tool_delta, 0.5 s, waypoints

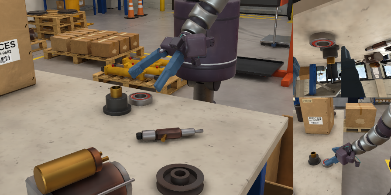R 24 392 1133, -54 61 -58, 74 1 -67, 116. Camera 456, -1 36 93, 100 2 0

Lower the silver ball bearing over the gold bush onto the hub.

R518484540492499495485
